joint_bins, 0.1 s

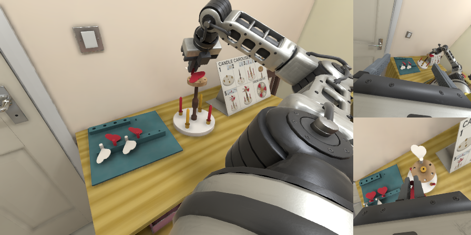R joints 105 106 -79 112 -110 89 43, 339 -582 291, 44 -39 -81, -66 -75 0, 10. L joints 62 33 13 126 -81 95 24, 344 166 500, 45 -88 -17, -86 -48 20, 110. Torso joints 417. Base. Head -58 37. Camera 86 -74 485, 43 -68 -60, -84 -54 0

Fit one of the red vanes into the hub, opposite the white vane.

127 130 129 125 128 127 124 0 128 128 128 128 128 128 128 255 128 128 128 128 128 128
